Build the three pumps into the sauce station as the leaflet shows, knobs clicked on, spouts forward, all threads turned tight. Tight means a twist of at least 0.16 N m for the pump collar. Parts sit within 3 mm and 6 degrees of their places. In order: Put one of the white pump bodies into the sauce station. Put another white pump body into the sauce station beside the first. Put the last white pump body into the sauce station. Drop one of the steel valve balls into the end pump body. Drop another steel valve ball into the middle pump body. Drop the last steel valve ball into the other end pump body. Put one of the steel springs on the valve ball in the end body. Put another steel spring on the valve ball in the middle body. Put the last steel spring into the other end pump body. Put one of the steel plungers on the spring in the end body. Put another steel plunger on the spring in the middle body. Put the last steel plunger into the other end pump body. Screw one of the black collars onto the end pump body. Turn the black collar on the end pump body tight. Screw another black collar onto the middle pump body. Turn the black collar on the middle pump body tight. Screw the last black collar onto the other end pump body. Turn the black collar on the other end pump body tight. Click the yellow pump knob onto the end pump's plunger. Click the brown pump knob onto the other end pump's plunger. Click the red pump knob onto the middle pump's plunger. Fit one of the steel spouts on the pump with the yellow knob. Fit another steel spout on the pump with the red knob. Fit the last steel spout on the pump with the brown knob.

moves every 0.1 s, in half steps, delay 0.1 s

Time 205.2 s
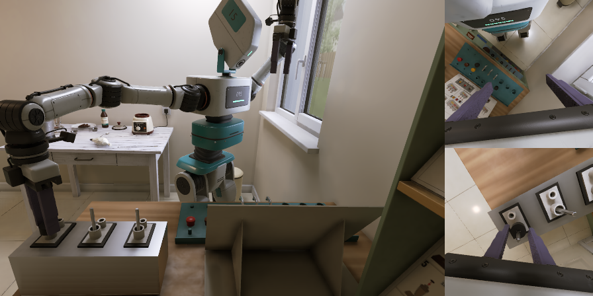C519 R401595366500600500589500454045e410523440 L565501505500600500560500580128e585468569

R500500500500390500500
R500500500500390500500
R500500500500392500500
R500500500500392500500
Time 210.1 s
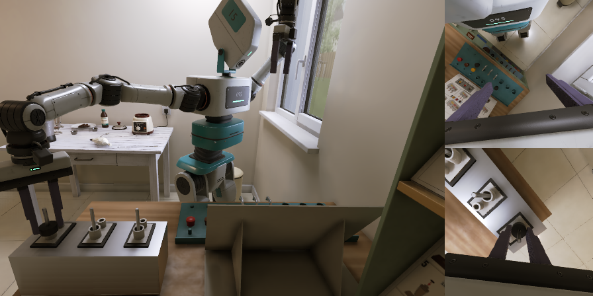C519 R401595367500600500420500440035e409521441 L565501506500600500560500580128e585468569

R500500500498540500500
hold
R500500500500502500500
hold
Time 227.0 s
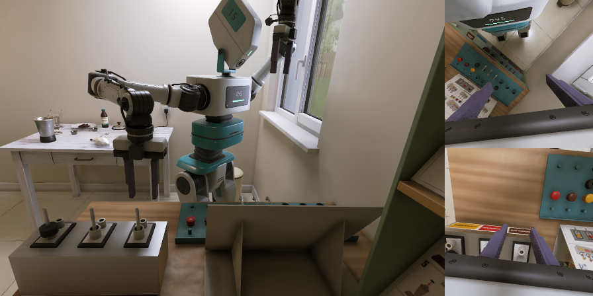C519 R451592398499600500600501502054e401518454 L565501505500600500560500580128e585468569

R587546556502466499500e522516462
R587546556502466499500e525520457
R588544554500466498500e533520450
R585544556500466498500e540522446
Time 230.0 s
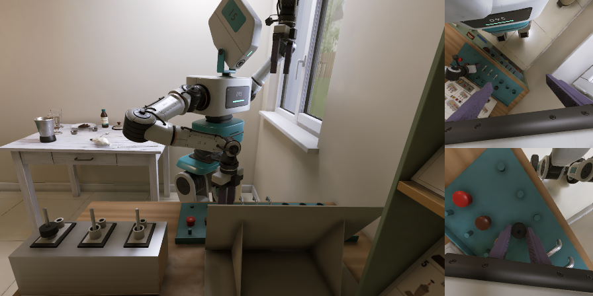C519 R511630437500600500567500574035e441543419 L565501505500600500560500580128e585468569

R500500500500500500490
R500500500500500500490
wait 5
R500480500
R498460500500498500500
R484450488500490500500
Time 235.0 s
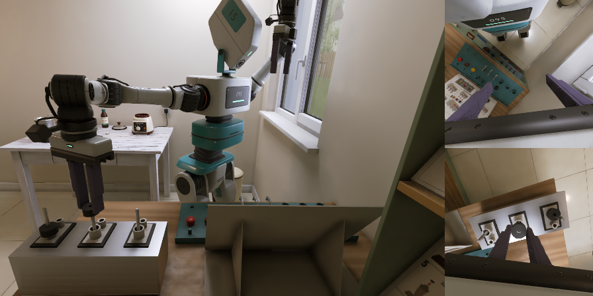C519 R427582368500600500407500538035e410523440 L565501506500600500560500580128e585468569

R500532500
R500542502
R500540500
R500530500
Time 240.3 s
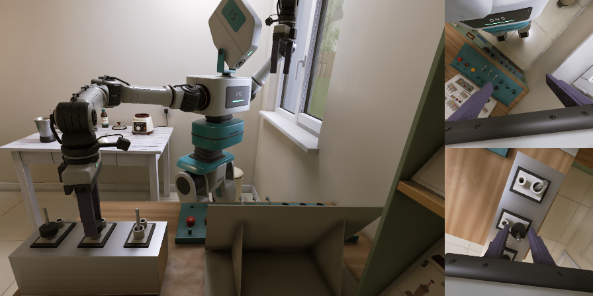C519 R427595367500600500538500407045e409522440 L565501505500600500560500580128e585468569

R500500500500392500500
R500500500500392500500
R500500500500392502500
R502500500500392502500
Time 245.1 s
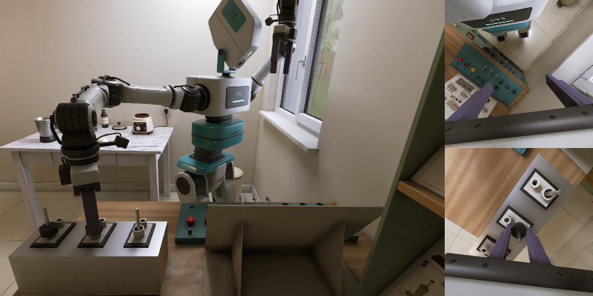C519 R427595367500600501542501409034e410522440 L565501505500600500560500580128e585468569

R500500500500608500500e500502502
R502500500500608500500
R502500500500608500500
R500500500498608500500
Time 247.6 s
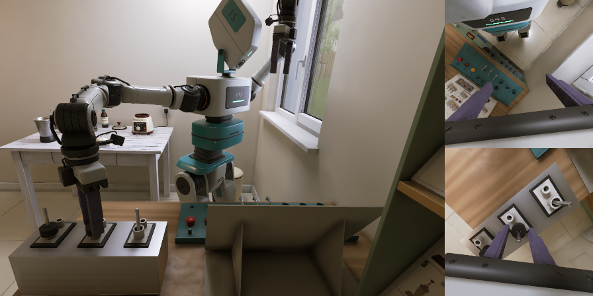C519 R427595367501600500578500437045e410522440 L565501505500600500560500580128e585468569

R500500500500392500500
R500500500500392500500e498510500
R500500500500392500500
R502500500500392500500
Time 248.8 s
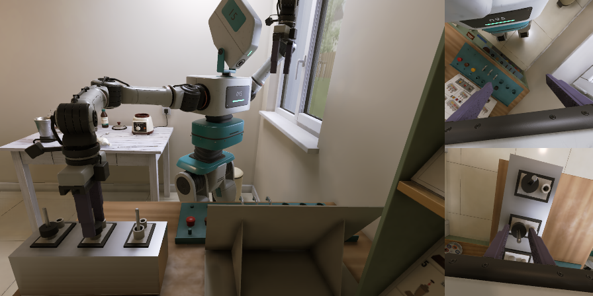C519 R427595367500600500480500598045e409523440 L565501506500600500560500580128e585468569

R500500500498392500500
R500500502498392500500
R498500501500416500500
R500500500500460500500
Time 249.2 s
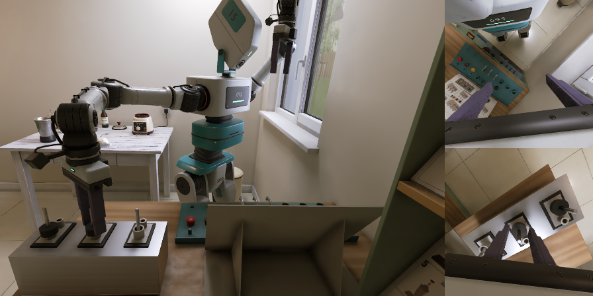C519 R427595368500600500415500552045e409524441 L565501505500600500560500580128e584469569

R500500498500490500500
R500500500
R500500500500500500460
R500500500500500500460
R500500500500502500460
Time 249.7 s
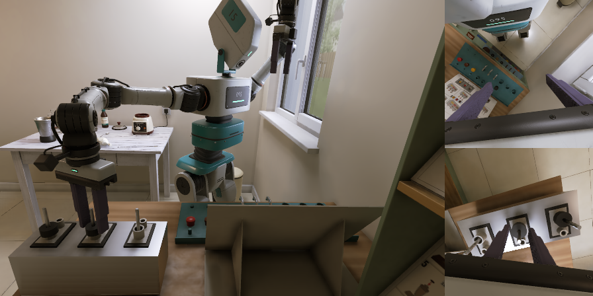C519 R427595368500600500407500536045e409524441 L565501506500600500560500580128e584469569

hold
hold
R500500500500500500490
R500500500500524500490
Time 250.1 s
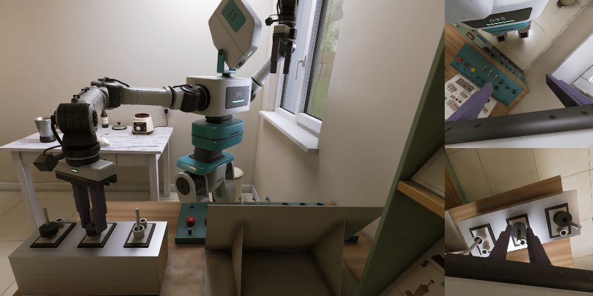C519 R427595368500600500407500537034e409524441 L565501505500600500560500580128e584469569

R500500500500568500490
R500500500500598500500
R500500500500606500500e500502498
R500500500500608500500
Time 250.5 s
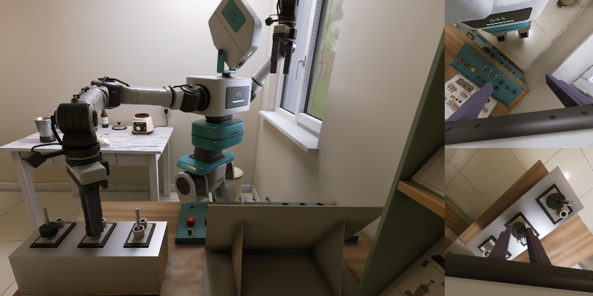C519 R427595367500600500438500579034e409523441 L565501505500600500560500580128e584469569

R500500500500608500500
R500500500500608500500
R500500500502608500500
R500500500500608500500e501502496
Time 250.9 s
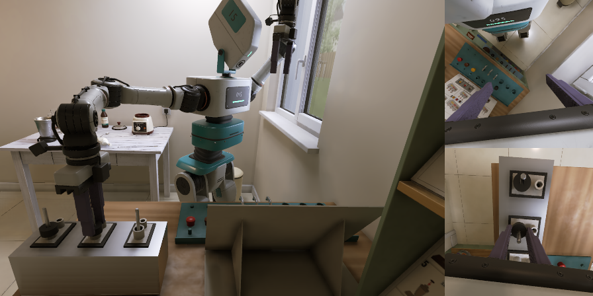C519 R427595367500600500515500599034e409523441 L565501505500600500560500580128e584469569

R500500500500608500500
R500500500500608500500
R500500500500608500500
R500500500500608500500
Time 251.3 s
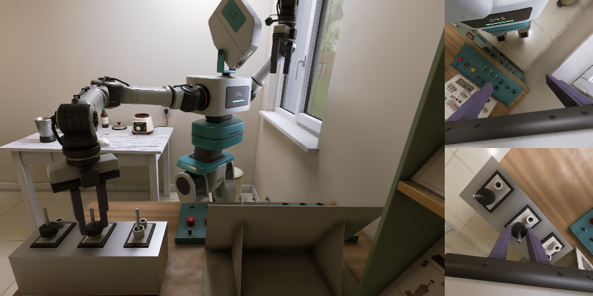C519 R427596367499600500582501557034e409523440 L565501505500600500560500580128e585468569

R500500500500608498500
R500500500500610498500e500504500
R500500500500610500500
R500500500500608500500
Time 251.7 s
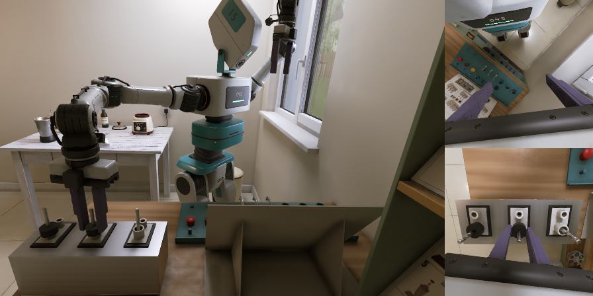C519 R427596367500600500598500478034e410523440 L565501505500600500560500580128e585468569

R500500500500608500500
R500500500500608498500
R500500500498608500500
R502500500498608500500
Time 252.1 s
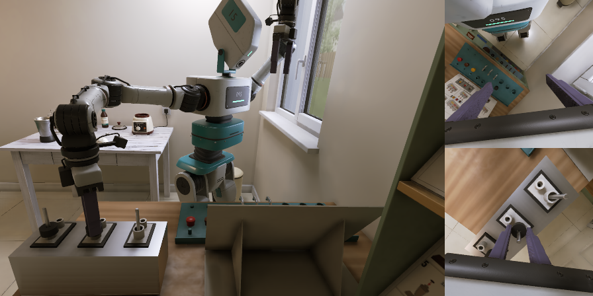C519 R427596367500600500551500414034e410522440 L565501505500600500560500580128e584468569

R502500500500608500500e497506503
R500500500500608498500
R502500500500608498500
R500500502500608500500
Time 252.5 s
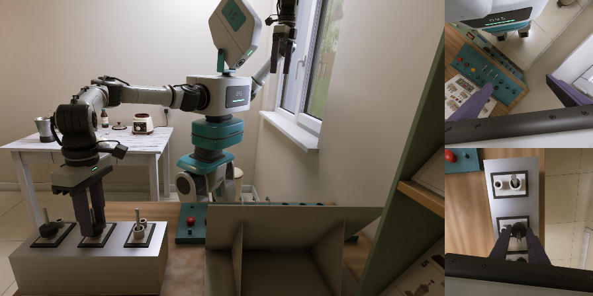C519 R427596367500600500473500404034e409522440 L564501505500600500560500580128e585468569

R500500500500608500500
R500500500500584500500
R502500500500542500500
hold
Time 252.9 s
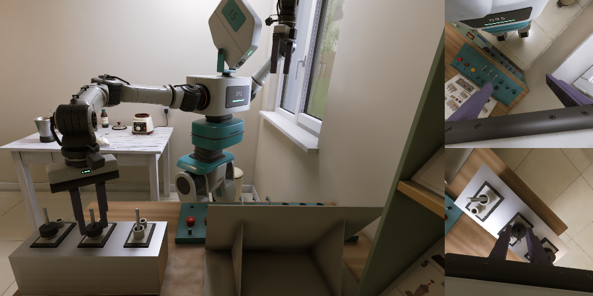C519 R427596368500600500419500442034e410522440 L565501505500600500560500580128e585468569

hold
hold
R500500500500500500511
hold
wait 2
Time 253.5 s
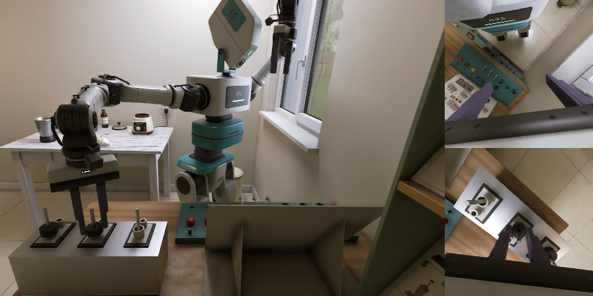C519 R427596367500600500418500443034e410521440 L565501505500600500560500580128e585468569

hold
hold
R500500500500478500500
R500500500500436500500
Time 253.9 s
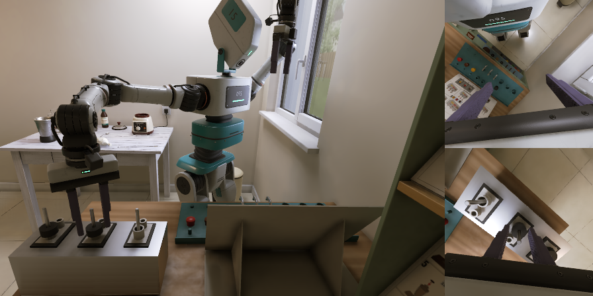C519 R427596367500600500419500442045e410521440 L565501505500600500560500580128e585468569

R500500500500404500500
R498500500500394500500
R498500500500392500500
R500500500500392500500
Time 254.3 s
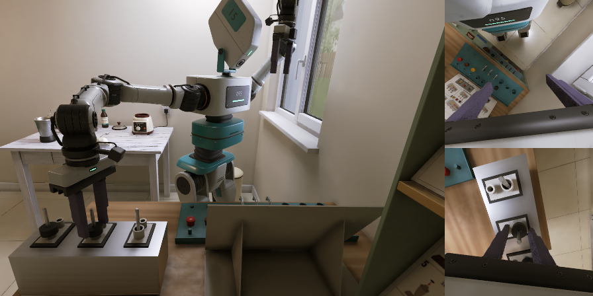C519 R427596367500600500476500403045e410521440 L565501505500600500560500580128e585468569

R500500500500392500500e500506498
R500500500500392500500
R500500500500392500500
R500500500500392500500
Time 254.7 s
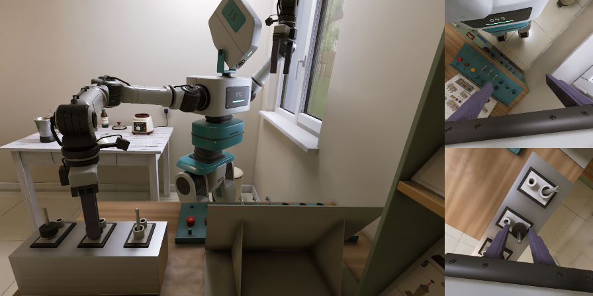C519 R427596367500600500554500416045e409522440 L565501505500600500560500580128e585468569

R500500500500392500500
R502500499500392500500
R502500499500392500500
R500500500500392500500e500506498
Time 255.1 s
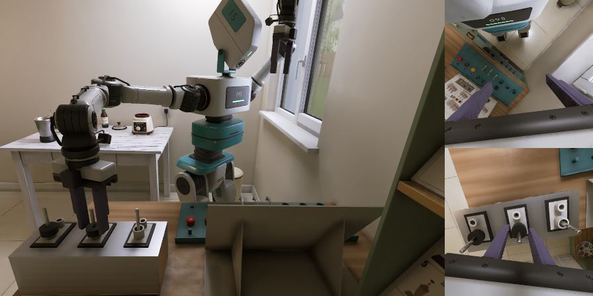C519 R427596367500600500598500482045e410522440 L565501505500600500560500580128e585468569

R500500500500392502500
R500500500500392502500
R500500500500392500500
R500500500500392500500
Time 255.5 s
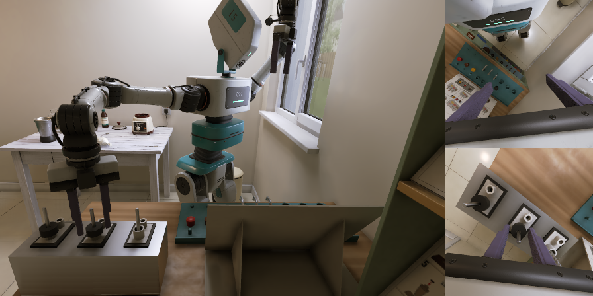C519 R427596367500600500581500559045e410523440 L565501505500600500560500580128e584469569

R500500500500392500500
R500500502500392500500e498508500
R500500502500392500500
R500500500500392500500
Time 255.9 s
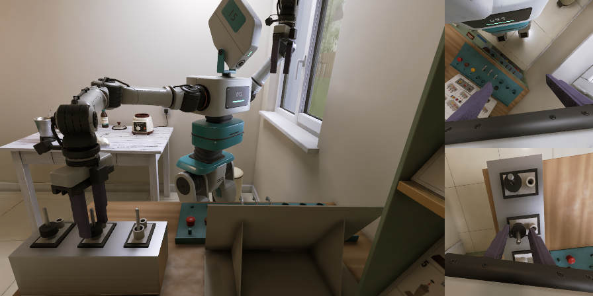C519 R427596367500600500512500599045e409524440 L565501505500600500560500580128e584468569

R500500500500392500500
R500500500498392500500
R500500500498392500500
R498500500500392500500
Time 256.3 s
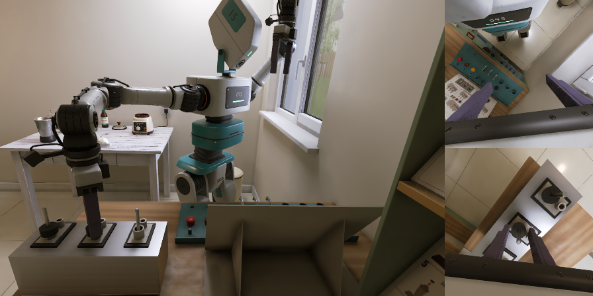C519 R427596368500600500436500577045e409524440 L565501505500600500560500580128e585468569

R500500500500412500500
R500500500500456500500
hold
R500500500500500500500
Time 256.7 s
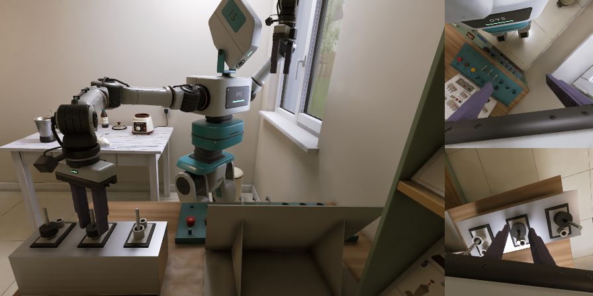C519 R427596368500600500407500536045e409524441 L565501505500600500560500580128e585468569

R500500500500500500460
R500500500500500500460
R500500500500500500460
R500500500500500500461
hold
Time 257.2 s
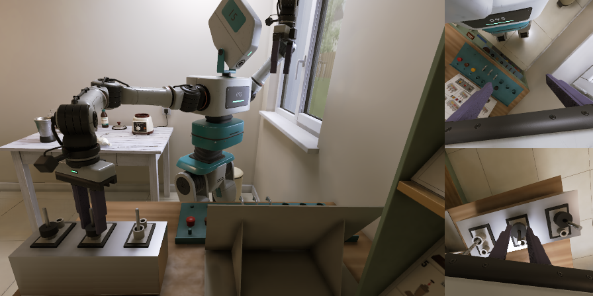C519 R427596367500600500407500536034e409524441 L565501505500600500560500580128e585468569

hold
R500500500500520500500
R500500500500558500500
R500500500500588500500e500504498
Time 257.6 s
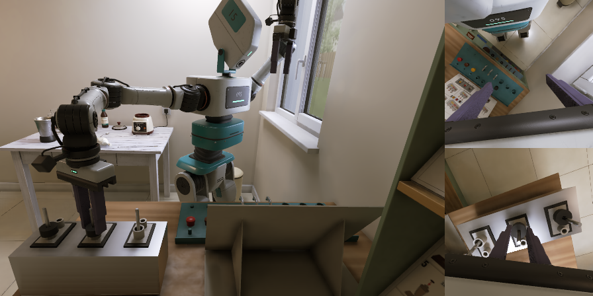C519 R427596367500600500412500547034e409524440 L565501505500600500560500580128e585468569

R500500500500598500500
R500500500500600500500
R500500500500600500500
R500500500500600500500
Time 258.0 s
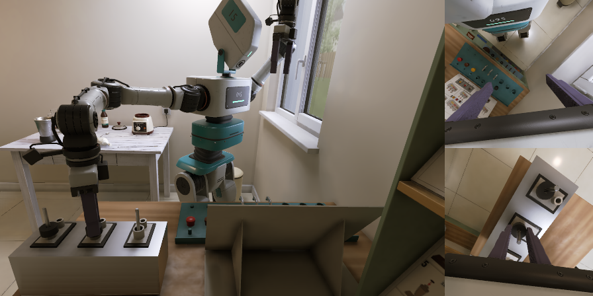C519 R427596367500600500466500594034e409524440 L565501505500600500560500580128e584469569

R500500500500600500500
R500500500500600500500
R500500500500600500500e501504496
R500500500500600500500
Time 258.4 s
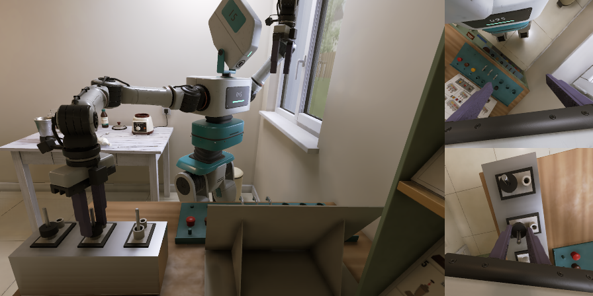C519 R427596367500600500539500592034e409523440 L565501505500600500560500580128e584469569

R500500500500600500500
R500500500500600500500
R500500500500600500500
R500500500500600500500
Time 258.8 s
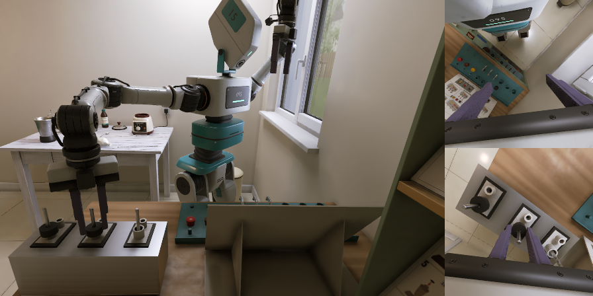C519 R427596367500600500592500540034e410523440 L565501505500600500560500580128e585468569

R500500500500598498500
R500500500500594498500e500502502
R500500500500586500500
R500500500500572500500
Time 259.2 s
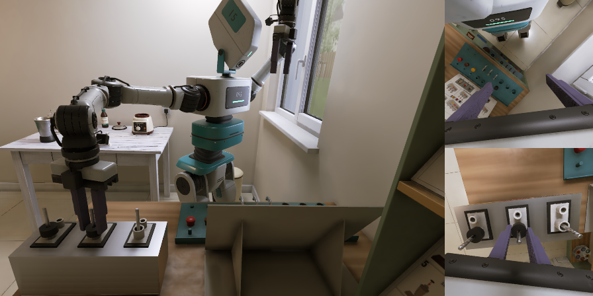C519 R427596367500600500596500471035e410523440 L565501505500600500560500580128e584469569

R500500500500558500500
R500500500500538500500
R500500500500518500500
hold
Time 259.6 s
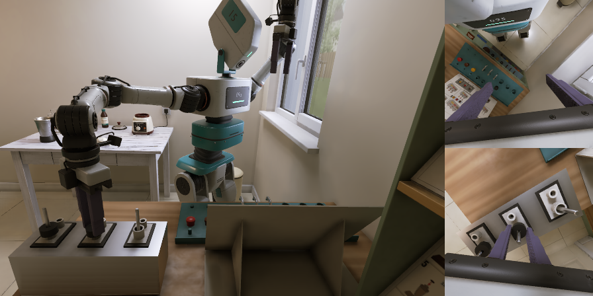C519 R427596367500600500580500440035e410523440 L565501505500600500560500580128e584469569

hold
R500500500500504500519
hold
hold
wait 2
